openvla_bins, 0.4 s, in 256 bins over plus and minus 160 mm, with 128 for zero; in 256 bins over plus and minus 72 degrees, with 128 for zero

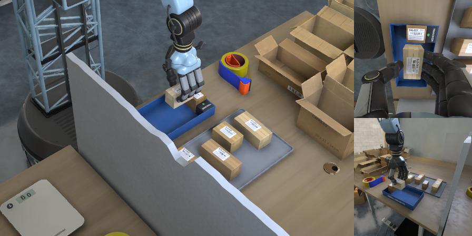R 10 -103 1915, -4 69 72, 65 57 -51, 44, tips 0 -35 175, 30 32 178, 0 32 178, -30 32 178. Base. Camera 1448, 4 -69 -72

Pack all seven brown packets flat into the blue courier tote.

127 136 135 128 128 127 49 128 128 128 128 128 128 128 128 128 128 128 128 128 128 128
